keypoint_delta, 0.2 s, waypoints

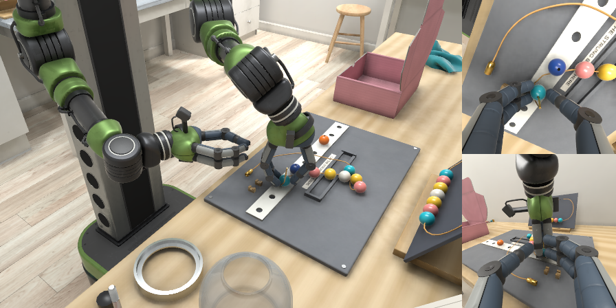R 19 438 627, 99 0 -15, -15 0 -99, 14, tips 0 -16 146, 12 15 146, -12 15 146. L 111 498 605, 0 100 0, 99 0 -15, 18, tips 0 18 146, 12 -16 147, -12 -16 147. Base. Camera 523, 0 59 81, 100 0 0

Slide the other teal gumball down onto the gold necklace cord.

R500500500501500504500500495t500500500i500501500m500500500 L500500500485501502515501498t500495498i500502499m500504498 B500500500
